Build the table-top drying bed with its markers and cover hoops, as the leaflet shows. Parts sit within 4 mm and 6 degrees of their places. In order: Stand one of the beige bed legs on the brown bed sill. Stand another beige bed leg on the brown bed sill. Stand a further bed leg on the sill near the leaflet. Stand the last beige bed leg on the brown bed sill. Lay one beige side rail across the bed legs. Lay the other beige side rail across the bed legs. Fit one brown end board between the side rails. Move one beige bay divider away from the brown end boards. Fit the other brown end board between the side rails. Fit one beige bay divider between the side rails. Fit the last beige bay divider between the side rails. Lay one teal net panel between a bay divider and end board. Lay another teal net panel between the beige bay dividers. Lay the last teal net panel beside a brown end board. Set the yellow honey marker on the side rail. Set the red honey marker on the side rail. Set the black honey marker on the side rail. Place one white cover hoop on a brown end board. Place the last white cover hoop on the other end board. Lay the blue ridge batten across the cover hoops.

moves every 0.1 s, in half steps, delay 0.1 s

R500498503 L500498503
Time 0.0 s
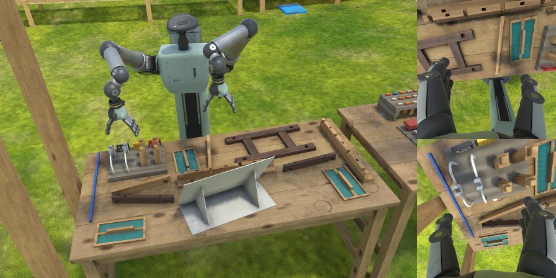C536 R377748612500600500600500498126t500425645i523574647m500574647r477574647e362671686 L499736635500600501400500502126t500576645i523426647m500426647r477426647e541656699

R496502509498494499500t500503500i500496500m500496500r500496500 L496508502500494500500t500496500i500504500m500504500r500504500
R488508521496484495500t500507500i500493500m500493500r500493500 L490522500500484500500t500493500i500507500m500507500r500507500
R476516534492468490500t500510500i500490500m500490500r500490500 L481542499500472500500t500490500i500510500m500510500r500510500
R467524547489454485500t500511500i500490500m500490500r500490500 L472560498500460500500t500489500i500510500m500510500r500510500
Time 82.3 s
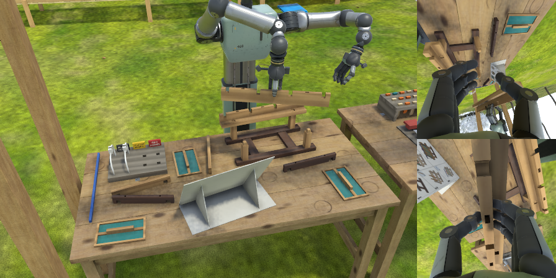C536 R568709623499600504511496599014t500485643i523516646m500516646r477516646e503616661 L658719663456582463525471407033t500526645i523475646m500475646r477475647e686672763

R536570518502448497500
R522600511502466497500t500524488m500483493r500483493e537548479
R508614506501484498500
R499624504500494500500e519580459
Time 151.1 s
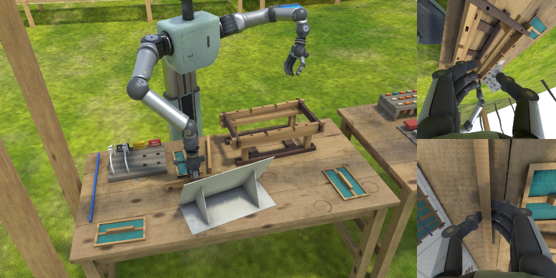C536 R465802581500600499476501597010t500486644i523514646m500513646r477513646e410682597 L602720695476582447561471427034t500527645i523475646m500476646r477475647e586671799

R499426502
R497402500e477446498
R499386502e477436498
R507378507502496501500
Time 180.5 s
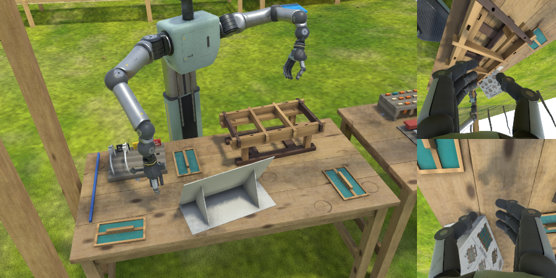C536 R423784544503600500485500599034t500473645i523525646m500525646r477525646e389673600 L602723692478584451567477429034t500527645i523475646m500475647r477475647e589670795

R495512494 L503488510
L499496504498502499500
R499498502
hold
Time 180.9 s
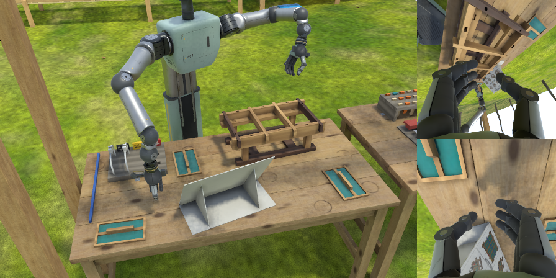C536 R422788542499600500488500599034t500473645i523525646m500525646r477525646e394676599 L603719694476582448561471426034t500527645i523475646m500475647r477475647e587672797

hold
hold
R499500502
R497500500 L497498500
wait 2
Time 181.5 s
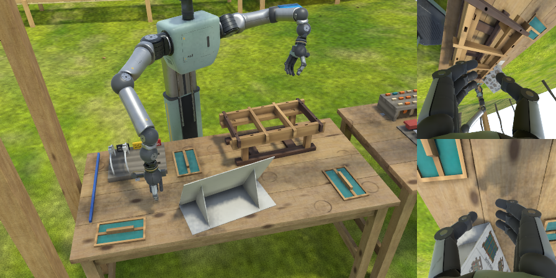C536 R423788542499600500488500599034t500473645i523525646m500525646r477525646e394676599 L603720694476582448561471426034t500527645i523475646m500475647r477475647e587672797

hold
B500497500
B501487500
B502473500
B503459500
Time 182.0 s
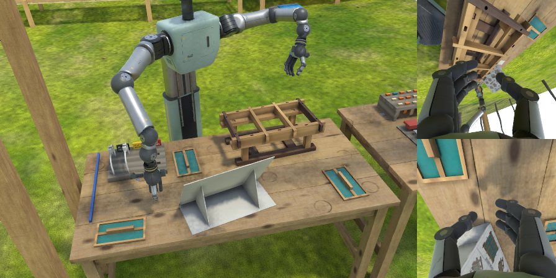C536 R422788541499600499488501599034t500473645i523525646m500525646r477525646e393676598 L603720693476582448561471426034t500527645i523475646m500475647r477475647e586672796

L487494491 B504449500
B505442500
B505440499
R502496501 B504442499
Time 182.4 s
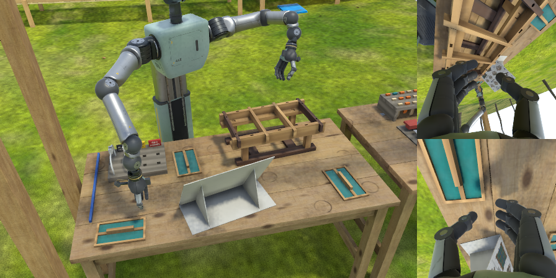C536 R404789527500600500488500599034t500473645i523525646m500525646r477525646e377676584 L585719679476582448561471426034t500527645i523475646m500475647r477475647e570671782

B504446500
B504454501
B503466500
B502479499
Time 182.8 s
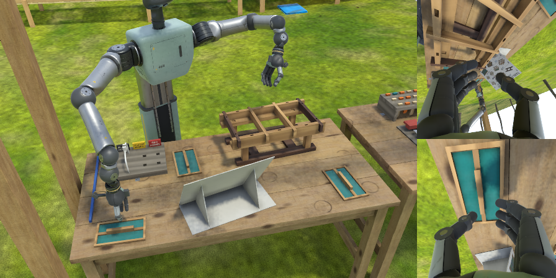C536 R385789512500600500488500599034t500473645i523525646m500525646r477525646e358676570 L566719664476582448561471426034t500527645i523475646m500475647r477475647e551672768

hold
hold
hold
hold
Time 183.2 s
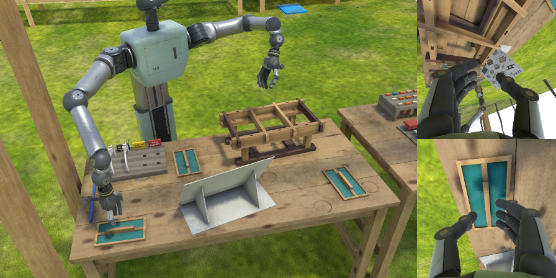C536 R381788509500600500488500599034t500473645i523525646m500525646r477525646e354676566 L562720660476582448561471426034t500527645i523475646m500475647r477475647e547672764

hold
hold
L494496498
hold
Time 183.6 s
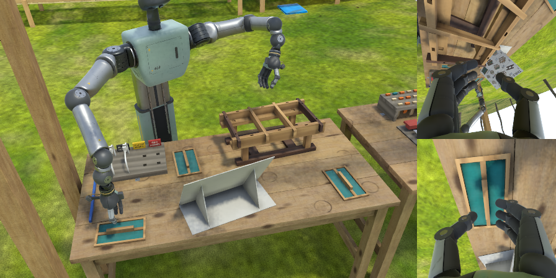C536 R382788509499600500488500599034t500473645i523525646m500525646r477525646e354676566 L563720661476582448561471426034t500527645i523475646m500475647r477475647e547672764

hold
R500500503
R503516502
R505532503500498500500
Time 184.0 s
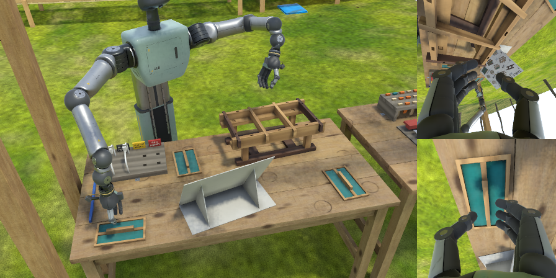C536 R382788509499600500488500599034t500473645i523525646m500525646r477525646e354676566 L563720661476582448561471426034t500527645i523475646m500475647r477475647e547672764

R503534502
R504526501
R503512502
R499504504
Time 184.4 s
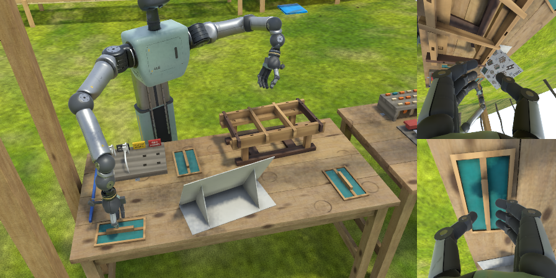C536 R383795509499600500487500599034t500473645i523525646m500525646r477525646e358680566 L563720661476582448561471426034t500527645i523475646m500475647r477475647e547672764

hold
hold
hold
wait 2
R499514502
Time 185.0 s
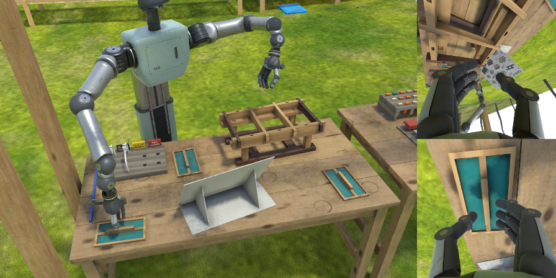C536 R383796509499600500487500599034t500473645i523525646m500525646r477525646e358681566 L563720661476582448561471426034t500527645i523475646m500475647r477475647e547672764

R499532502
R500544500
R502546501t500502500i500499500r500499500
R500538503t500505500i500496500m500496500r500496500
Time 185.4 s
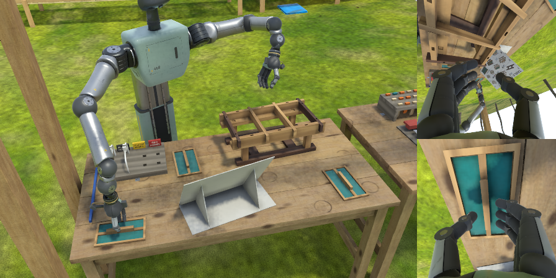C536 R383802509499600500487500599034t500473645i523525646m500525646r477525646e361685566 L563719661476582448561471426034t500527645i523475646m500475647r477475647e547672764

R498524503
R499510502t500505500i500496500r500496500
R499502502t500505500i500496500m500496500r500496500
Rt500505500i500496500r500496500
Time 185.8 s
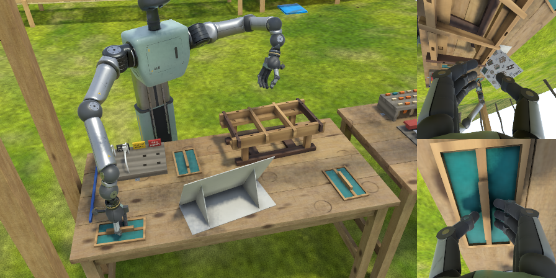C536 R383808509499600500487500599026t500478645i523521646m500521646r477521646e364689566 L563720661476582448561471426034t500527645i523475646m500475647r477475647e547672764

Rt500505500i500496500m500496500r500496500
Rt500505500i500496500m500496500r500496500
Rt500505500i500496500r500496500
Rt500505500i500496500m500496500r500496500
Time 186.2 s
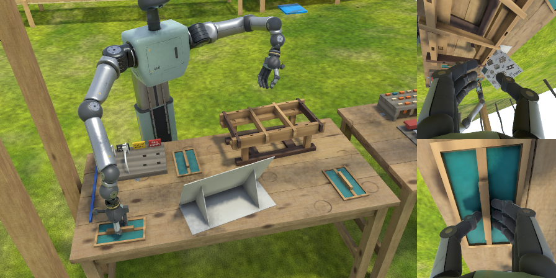C536 R383808509499600500487500599017t500483645i523517646m500517646r477517646e364690566 L563720661476582448561471426034t500527645i523475646m500475647r477475647e547672764

Rt500505500i500496500r500496500
Rt500499500i500501500m500496501r500501500
Rt500501499i500499500m500501500r500499500
Rt500513494i500494498m500495498r500494498
Rt500524488i500488495m500490495r500487495
Rt500530482i500484493m500485493r500484493
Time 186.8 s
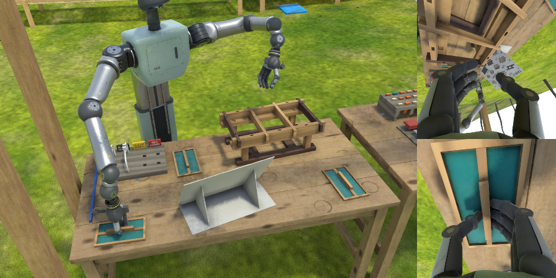C536 R383808509499600500487500599011t500486645i523514646m500514646r477514647e364690566 L563720661476582448561471426034t500527645i523475646m500475647r477475647e547672764

Rt500529483i500484493r500484493
R498490503
R499474502t500527484
R503458510498502499500m500485494r500484493
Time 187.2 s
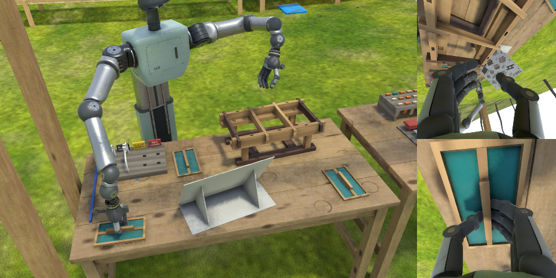C536 R383808509499600500487500599008t500488644i523514646m500514646r477514646e364689566 L563720661476582448561471426034t500527645i523475646m500475647r477475647e547672764

R513448526498508499500
R524440549501516498500
R539432569503522500500
R551426585503528500500
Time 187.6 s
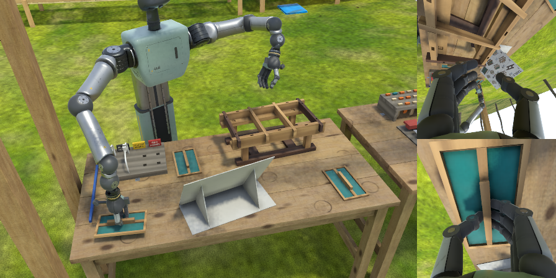C536 R386797514500600499494501600008t500488644i523514646m500514646r477514646e354681567 L563720661476582448561471426034t500527645i523475646m500475647r477475647e547672764

R553422591501530498500e460462508
R555422592501530498500
R553422591503530500500
R553424591503530500500
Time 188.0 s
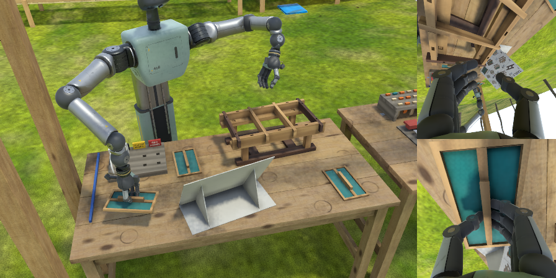C536 R398781533501600499515501599008t500488644i523514646m500514646r477514646e344673569 L563719661476582448561471426034t500527645i523475646m500475647r477475647e547671764

R553424591503530500500
R552422593503532500500e512470494 Le502500497
R553422591503532500500e526448491
R551428585503528500500e534432490
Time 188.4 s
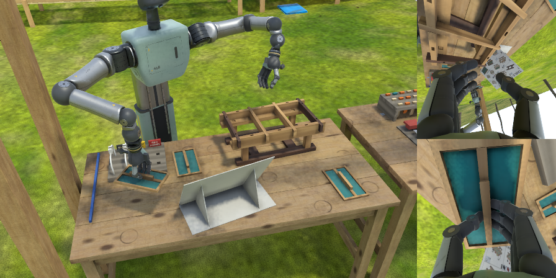C536 R410764552502600500537500593008t500488644i523514646m500514646r477514646e342667570 L563720661476582448561471426034t500527645i523475646m500475647r477475647e547671764

R541438573504524501500e537438492
R531452556504520501500e533454494
R520470538503512500500e524468497
R509484521501506498500e517474500
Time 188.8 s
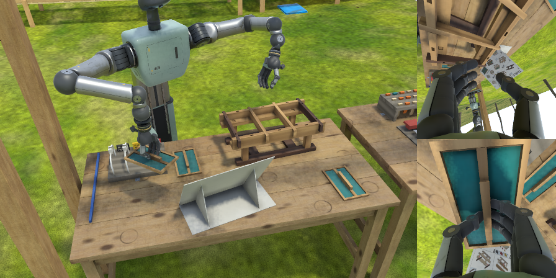C536 R419751568502600501554498584008t500488644i523514646m500514646r477514646e349655569 L563720661476582448561471426034t500527645i523475646m500475647r477475647e547672764

Re510488500
R497496500
R497498500502500501500
hold
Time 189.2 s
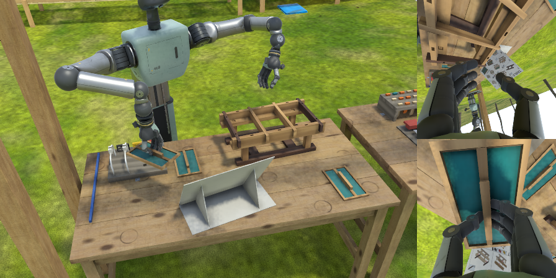C536 R421749571502600501556498583008t500488644i523514646m500514646r477514646e350652569 L563720661476582448561471426034t500527645i523475646m500475647r477475647e547672764

R497500500500500500500
B500501499
R497498500 B500506497
B501513495
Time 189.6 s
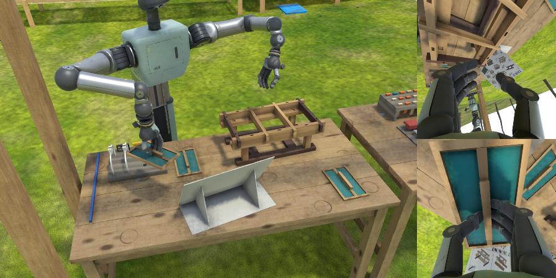C536 R421749571502600502556498583008t500488644i523514646m500514646r477514646e350652569 L563720661476582448561471426034t500527645i523475646m500475647r477475647e547672764

B501521492
B501527490
B501533487
B502539485
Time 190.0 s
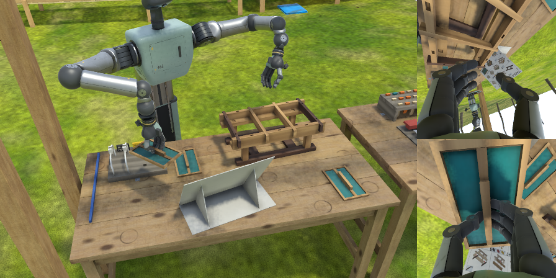C536 R424749575502600502558497581008t500488644i523514646m500514646r477514646e355652575 L568719661475582449559471425034t500527645i523475646m500475647r477475647e556672765

Rt500526485i500484493r500483493 B503545483
B503550481
B503554479
B503558477
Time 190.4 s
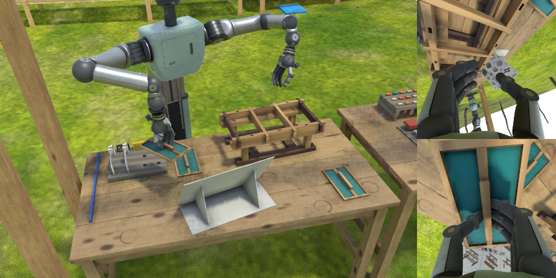C536 R435749584502600502562497578008t500488644i523514646m500514646r477514646e365652587 L583719664473582450555471422034t500527645i523475646m500475647r477475647e575672768

B504562476
B504565475
B504566474
B504568473
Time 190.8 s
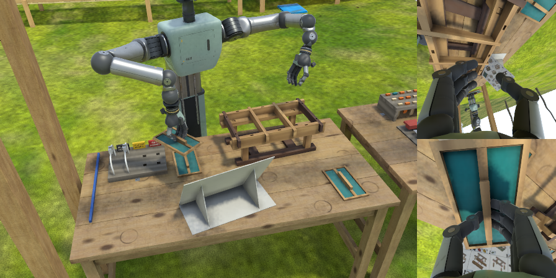C536 R449749597502600501568497574008t500488644i523514646m500514646r477514646e380652605 L603719665469582452549471418034t500527645i523475646m500475647r477475647e603672769

B505569473
B505569473
B504568474
B504567474
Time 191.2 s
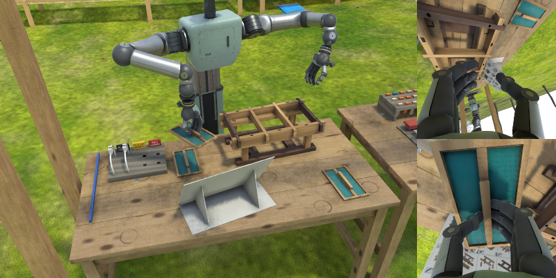C536 R467749609502600501573498568008t500488644i523514646m500514646r477514646e398652623 L626720665465582455542471414034t500527645i523475646m500475647r477475647e634672768

B504564475
B504563475
B503560476
B503555478
